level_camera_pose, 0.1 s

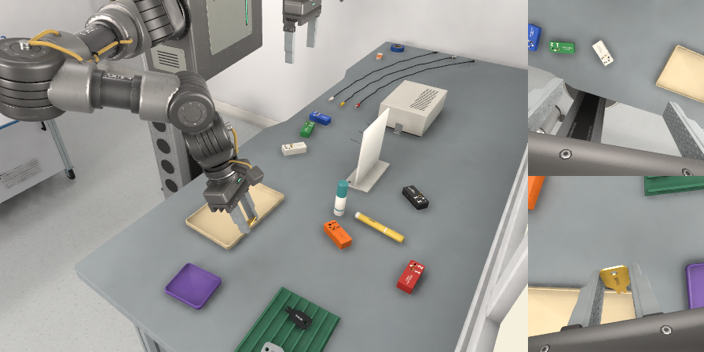R -38 561 567, 32 94 -8, -42 6 -91, 27. L 86 333 921, 0 100 0, -49 0 -87, 110. Camera 1459, -1 62 79, 100 1 0
R491640392532594492458506409027 L522583480500600500451500413110

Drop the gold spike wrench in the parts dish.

R480642382516599495456503410000
